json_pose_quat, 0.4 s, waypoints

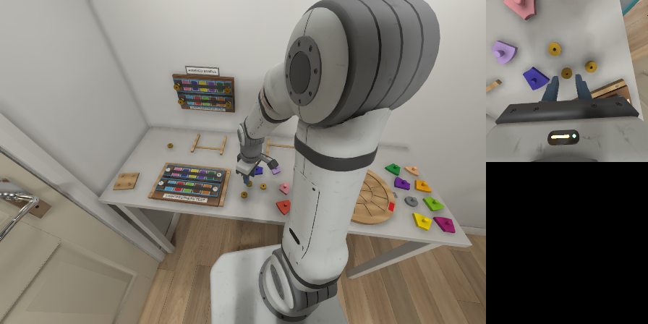R 410 50 871, 1 0 -100, -75 66 -1, 33. Base. Camera 1 138 1444, 65 -10 -75, -15 -99 0
{"arm": {"position": [0.410, 0.050, 0.871], "rotation": [0.005, -0.411, 0.912, -0.002], "gripper": 0.033}, "base": [0.000, 0.000, 0.000]}

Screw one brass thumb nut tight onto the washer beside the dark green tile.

{"arm": {"position": [0.411, 0.050, 0.837], "rotation": [0.006, -0.453, 0.892, -0.003]}}
